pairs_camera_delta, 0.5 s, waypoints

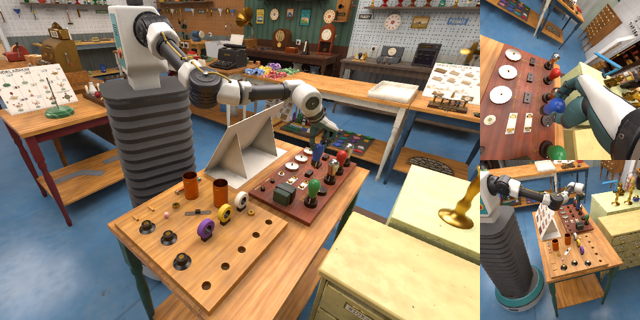R 292 -52 912, -2 86 51, 90 -21 39, 30, tips 15 23 124, 24 66 125, 7 69 126, -10 43 56, -22 42 51. Base. Camera 597, 1 -86 -51

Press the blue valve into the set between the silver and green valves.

position x=+15 y=+48 z=-9 rotation rx=-1.2 ry=+20.4 rz=+11.8 grip=-15 thumb thumb_x=+1 thumb_y=+16 thumb_z=-4 index index_x=-1 index_y=-6 index_z=-2 middle middle_x=-1 middle_y=-8 middle_z=-3 ring ring_x=+0 ring_y=+0 ring_z=+0 little little_x=+0 little_y=+0 little_z=+0 | base forward=+0 left=+0 turn_left=+0.0
